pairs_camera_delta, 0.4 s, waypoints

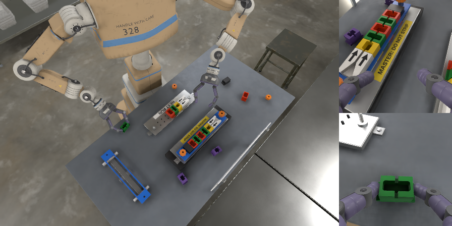R -241 64 1150, 65 66 38, -52 75 -41, 39, tips 0 -27 146, 0 28 147. L 170 -53 1098, -25 94 22, -95 -29 15, 55, tips 0 36 146, 0 -36 146. Base. Camera 1062, 0 -48 -88

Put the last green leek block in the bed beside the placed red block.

R: position x=+0 y=+0 z=+0 grip=-19 thumb thumb_x=+0 thumb_y=+33 thumb_z=-16 index index_x=+0 index_y=-47 index_z=-25 | L: position x=+0 y=+0 z=+0 grip=+1 index index_x=+0 index_y=+0 index_z=+0
